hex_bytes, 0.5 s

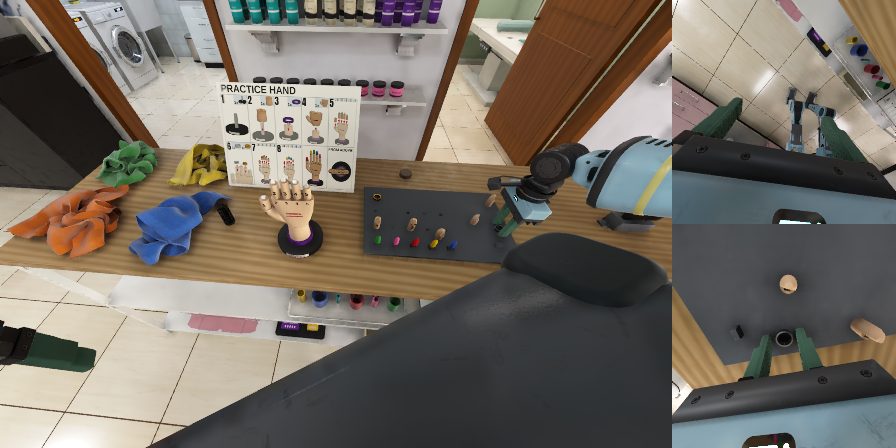R 458 487 385, 0 100 0, 8 0 100, 33. L -329 278 13, 0 100 0, 91 0 41, 110. Base. Head -24 51. Camera 1310, 0 78 63, 100 0 0

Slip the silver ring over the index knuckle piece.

7FB80880280581C801FEF800800800800800800000800800800800800
